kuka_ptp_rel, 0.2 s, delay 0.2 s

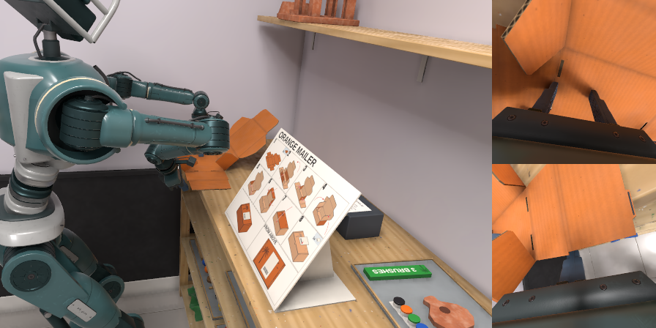R joints 80 1 -117 99 32 -65 145, 423 100 792, 57 25 -78, -25 -86 -45, 0. L joints 75 38 -84 61 81 -82 9, 578 309 835, 1 0 -100, -23 -97 0, 59. Torso joints 374. Base. Camera -115 -1083 1408, 51 77 -37, 85 -53 8

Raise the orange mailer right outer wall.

R: PTP_REL {A1 3.35, A2 1.94, A3 2.27, A4 2.93, A5 3.74, A6 0.91, A7 -1.40}
L: PTP_REL {A1 -0.04, A2 0.01, A3 0.00, A4 0.01, A5 -0.01, A6 0.05, A7 0.00}
L: GRIP(60.0)
